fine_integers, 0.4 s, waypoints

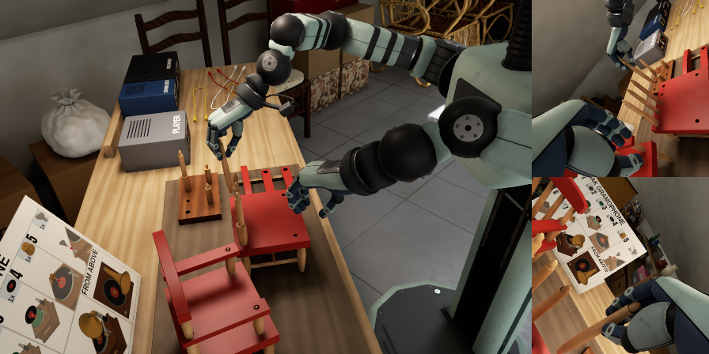R 644 -59 254, 18 4 -98, 96 22 19, 3, tips 13 32 104, 21 50 105, 5 44 105, -9 36 48. L 520 188 285, 15 -15 -98, -70 68 -21, 20, tips 13 -23 105, 18 -56 106, 4 -56 105, -10 -56 102. Base. Camera 663 665 714, -11 -80 -59, -98 18 -6
64429,-5858,25409,18840,23593,2232,301,1309,3165,10407,2086,5019,10517,467,4432,10483,-889,3586,4842,51968,18773,28507,-11828,28050,-2961,1979,1272,-2316,10451,1761,-5555,10556,352,-5555,10516,-1043,-5631,10218,0,0,0

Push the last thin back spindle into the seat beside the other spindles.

62578,-3172,23377,18584,24075,2021,0,1386,3847,10177,1952,4449,10333,528,4301,10419,-897,3507,4845,52014,18769,28497,-11828,28049,-2958,2032,1273,-2322,10454,1759,-5575,10560,349,-5636,10538,-1047,-5655,10223,2,5,0
